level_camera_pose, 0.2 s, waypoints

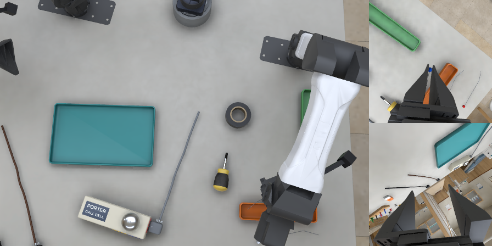R -408 855 300, 25 62 -74, 91 -41 -4, 75. L 275 898 60, 32 94 11, 36 -1 -93, 9. Camera 1782, 0 98 21, 100 0 0
R398714325525562426591459496075 L569724265532594511536499407009

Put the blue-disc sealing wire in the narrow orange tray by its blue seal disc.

L567726256537593505516499401006
